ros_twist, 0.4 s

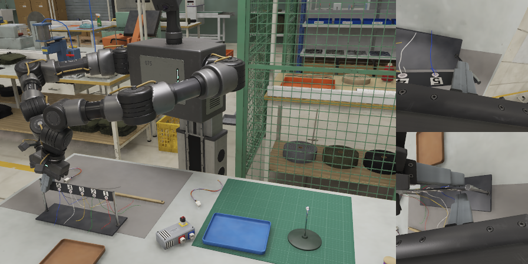R 567 -152 907, 35 55 -76, 46 -81 -37, 0. L 600 -134 916, 15 -34 -93, 26 -89 37, 0. Base. Camera 1154 894 1537, -75 -54 -38, -58 82 -3

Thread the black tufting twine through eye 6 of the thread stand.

right_twist: {linear: {x: 0.000, y: 0.000, z: 0.000}, angular: {x: 0.00, y: 0.00, z: 0.00}}
right_gripper: {position: 0.014}
left_twist: {linear: {x: 0.000, y: 0.000, z: 0.000}, angular: {x: 0.00, y: 0.00, z: 0.00}}
left_gripper: {position: 0.000}
cmd_vel: {linear: {x: 0.000, y: 0.000}, angular: {z: 0.000}}
